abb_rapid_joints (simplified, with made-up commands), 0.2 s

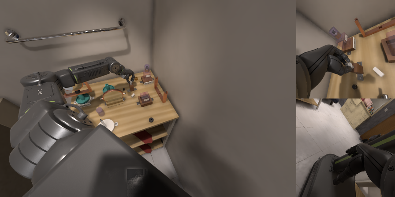R joints -35 42 -33 96 -126 68 36, -6 -240 553, -3 13 -99, -93 35 7, 81, tips 13 -10 103, 18 89 104, 3 90 105, -11 90 102, -24 88 86. L joints 19 77 -31 93 73 -43 7, 503 470 852, 0 0 -100, -100 8 0, 11, tips 13 -28 104, 20 -52 105, 5 -52 105, -8 -34 56, -18 -33 50. Torso joints 698. Base. Head 35 51. Camera 113 44 1362, 51 36 -78, 57 -82 0
T_ROB_R: MoveAbsJ [-35.2,41.9,-32.8,96.0,-125.5,68.0,35.9], v10, fine, tool0;
T_ROB_R: g_MoveTo 80.6;
T_ROB_R: Set_thumb [12.6,-10.4,103.3];
T_ROB_R: Set_index [17.7,89.0,104.3];
T_ROB_R: Set_middle [3.3,89.6,105.3];
T_ROB_R: Set_ring [-10.5,89.9,102.2];
T_ROB_R: Set_little [-23.6,87.9,85.7];
T_ROB_L: MoveAbsJ [19.3,77.2,-31.0,92.5,72.9,-42.8,6.7], v10, fine, tool0;
T_ROB_L: g_MoveTo 11.3;
T_ROB_L: Set_thumb [12.8,-27.8,104.5];
T_ROB_L: Set_index [19.8,-51.9,105.4];
T_ROB_L: Set_middle [5.1,-51.6,105.1];
T_ROB_L: Set_ring [-8.3,-33.8,55.7];
T_ROB_L: Set_little [-18.1,-33.0,50.4];
Set_torso [698.4];
Set_base [0.0,0.0,0.0];
Set_head [35.0,51.5];

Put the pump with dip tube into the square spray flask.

T_ROB_L: g_MoveTo 3.8;
T_ROB_L: Set_thumb [12.8,-31.9,104.4];
T_ROB_L: Set_index [19.8,-47.0,105.4];
T_ROB_L: Set_middle [5.1,-46.6,105.1];
T_ROB_L: Set_ring [-8.3,-33.7,56.1];
T_ROB_L: Set_little [-17.9,-33.0,50.8];
Set_base [0.0,-0.1,0.0];
Set_head [34.9,51.5];
